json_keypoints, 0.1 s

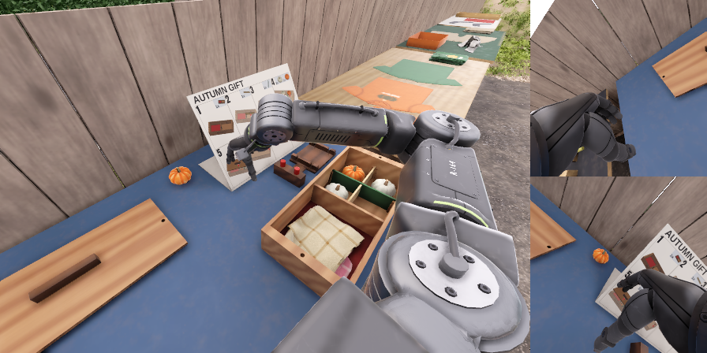R 481 -283 136, 2 0 -100, 100 6 2, 81, tips 13 -8 104, 20 87 105, 5 87 106, -8 34 55, -17 33 50. L 282 458 192, 0 0 -100, -92 -40 0, 44, tips 13 -11 105, 17 -67 105, 3 -68 105, -11 -68 102, -24 -70 92. Base. Head -40 43. Camera 115 -53 505, 56 -47 -68, -64 -76 0
{"right": {"points": [477.7, -283.4, 256.3, 430.5, -286.4, 135.1, 530.9, -280.4, 137.6], "thumb": [12.7, -8.2, 104.0], "index": [20.3, 86.5, 105.2], "middle": [5.2, 87.2, 105.6], "ring": [-8.1, 33.8, 55.4], "little": [-17.5, 33.1, 50.3]}, "left": {"points": [282.4, 457.4, 311.8, 252.8, 445.0, 191.8, 311.9, 470.4, 191.8], "thumb": [12.7, -10.8, 104.5], "index": [17.5, -67.4, 105.4], "middle": [3.0, -68.1, 105.2], "ring": [-10.7, -68.0, 102.0], "little": [-23.6, -69.9, 92.1]}, "base": [0.0, 0.0, 0.000], "head": [-0.701, 0.749]}

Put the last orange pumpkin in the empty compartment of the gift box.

{"right": {"points": [502.6, -237.3, 253.7, 456.1, -240.0, 132.3, 556.3, -234.2, 135.3], "thumb": [12.7, -9.2, 104.0], "index": [20.3, 87.9, 105.4], "middle": [5.2, 87.4, 105.6], "ring": [-8.1, 33.8, 55.0], "little": [-17.3, 33.1, 50.5]}, "left": {"points": [282.4, 457.6, 311.8, 252.6, 445.0, 191.8, 311.9, 470.5, 191.7], "thumb": [12.8, -10.6, 104.5], "index": [17.4, -67.2, 105.4], "middle": [3.0, -67.8, 105.2], "ring": [-10.7, -68.1, 102.0], "little": [-23.5, -69.9, 92.1]}, "base": [-0.1, -0.1, 0.000]}
